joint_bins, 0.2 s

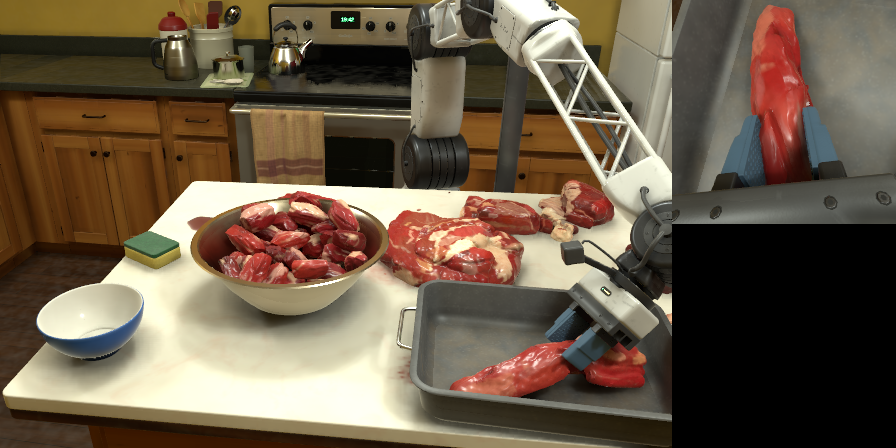R joints -66 -3 68 52 -47 70 -72, 497 763 63, 63 -27 -73, -39 -92 0, 34. Camera 1123 1128 565, -51 -74 -43, -82 57 -1

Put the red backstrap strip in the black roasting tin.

128 130 129 128 127 126 131 78
